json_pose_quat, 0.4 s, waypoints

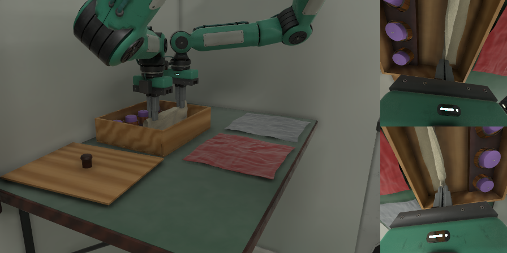R 551 -234 92, 0 0 -100, 99 10 0, 2. L 533 -69 92, 0 1 -100, -100 -9 0, 2. Base. Camera -95 666 371, 53 -79 -31, -83 -56 1
{"right": {"position": [0.551, -0.234, 0.092], "rotation": [0.001, 0.670, 0.742, 0.001], "gripper": 0.002}, "left": {"position": [0.533, -0.069, 0.092], "rotation": [0.001, -0.739, 0.673, 0.004], "gripper": 0.002}, "base": [0.000, 0.000, 0.000]}

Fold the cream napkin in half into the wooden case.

{"right": {"position": [0.573, -0.233, 0.071], "rotation": [0.002, 0.671, 0.742, 0.000], "gripper": 0.000}, "left": {"position": [0.556, -0.067, 0.071], "rotation": [-0.002, -0.740, 0.673, 0.002], "gripper": 0.000}}
